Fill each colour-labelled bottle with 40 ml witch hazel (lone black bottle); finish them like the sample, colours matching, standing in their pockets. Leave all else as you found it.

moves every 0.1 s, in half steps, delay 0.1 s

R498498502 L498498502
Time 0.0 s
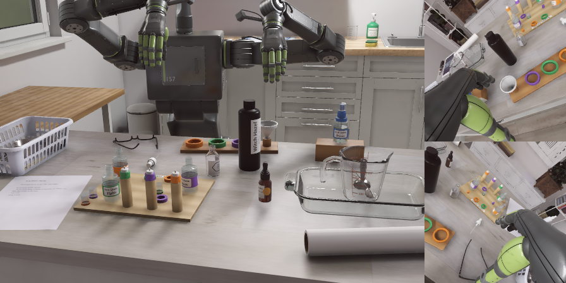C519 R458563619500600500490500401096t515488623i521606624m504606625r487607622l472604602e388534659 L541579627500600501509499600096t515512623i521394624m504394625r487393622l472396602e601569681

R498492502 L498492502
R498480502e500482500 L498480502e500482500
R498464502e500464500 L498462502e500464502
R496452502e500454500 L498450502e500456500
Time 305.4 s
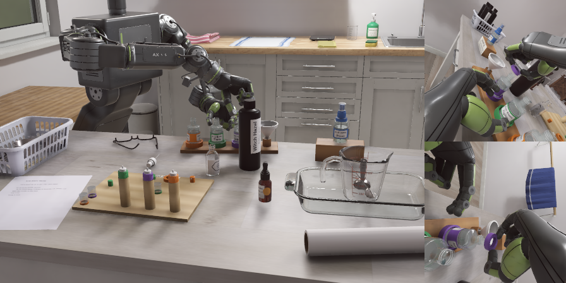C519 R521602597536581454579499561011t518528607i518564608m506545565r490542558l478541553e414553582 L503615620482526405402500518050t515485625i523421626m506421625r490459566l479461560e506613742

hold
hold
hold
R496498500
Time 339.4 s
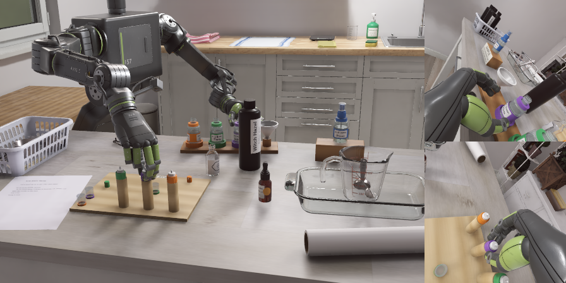C519 R458605502500600500555500417017t515529625i524562626m506562625r490540566l478539559e391552577 L521616619482526405402500518050t515485625i523421626m506421625r490459566l479461560e508610744

R499420504t501515496i499492499m500497498r500501498l501500498
R503404506r500500497
R510406513500496500500t502514497i499492498m500495498l501501497
R533436538500482500500t502513496r500500497e513472504
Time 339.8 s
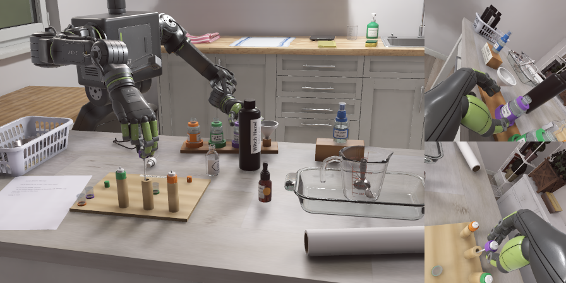C519 R458590503500600500555500417015t514531624i524561626m506562625r490540564l479539558e391547578 L521616619482525405402500518050t515485625i523421626m506421625r490459566l479461560e508610744

R556468566500466500500t502513496i498491497m499494497r500500497l500500498e506484503
R568488580500458502500t502514496r500500497l500500498e508498503
R570494582500456500500r500500497l500500498e512502503
R571498584500456500500t503515496i498490497m500494498r500500497l500501498e520502502
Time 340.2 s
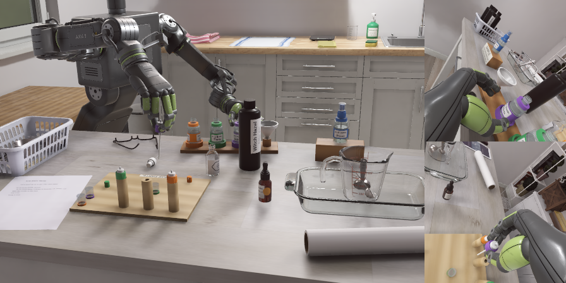C519 R468581514500600500572500431014t514532624i524561626m506561624r491540561l479540555e393543578 L521616619482525405402500518050t515485625i523421626m506421625r490459566l479461560e508610744

R569498584500458500500t503517495m500493498l500501498e527502503
R567498588502460500500i498490496r500501498l500501498e527504505
R564498591502462500500i498489496m500493497l500501498e529504505
R560498593500462500500e529502505
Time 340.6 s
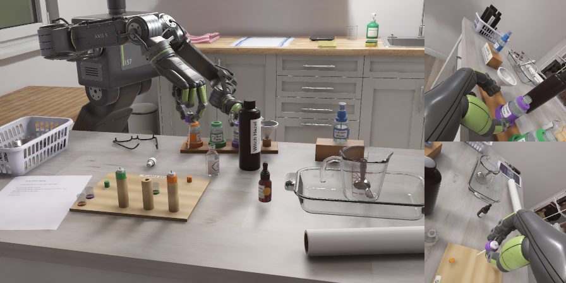C519 R482581530500600499589500454014t515532624i524561626m506561625r491540558l479541553e397543579 L521616619482525405402500518050t515485625i523421626m506421625r490459566l479461560e508610744

R554498592500464498500t503518494r499501499e531502502
R547498589502464498500e529504505
R543496585502462500500t503519494i498488496m500493497r499501499e533502508
R543496589500458500500r500501499
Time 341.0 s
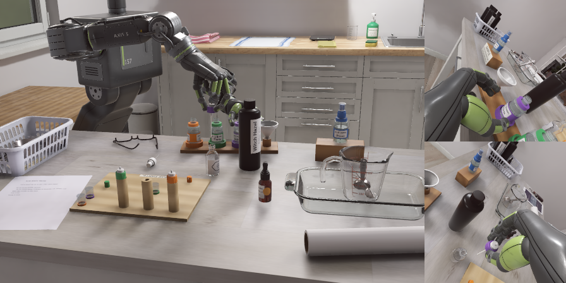C519 R497581551500600500599500484014t515532624i523561626m506561625r490541557l478542551e403543579 L521616619482525405402500518050t515485625i523421626m506421625r490459566l479461560e508610744

R546496597500452500500r500502499
R545498601502450500500
R540498600502452500500
R539498602500454500500e553502520
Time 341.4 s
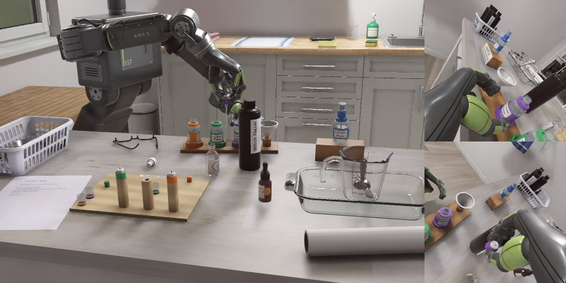C519 R507581571500600500598500519014t515532624i523560626m506561625r490543556l478542551e412545582 L521616619482525405402500518050t515485625i523421626m506421625r490459566l479461560e509610744

R539498602500456500500e553502524
R533496593500460498500e553502524
R528498581502466500500
R519498558502476500500
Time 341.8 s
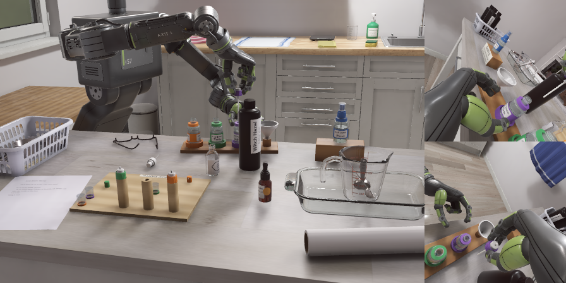C519 R516581593500600500586500550014t515532624i523560626m506561625r490543556l478542551e423545586 L521616619482525405402500518050t515485625i523421626m506421625r490459566l479461560e508610744

R511498537500486500500
R502498518500494500500
R499498506
hold
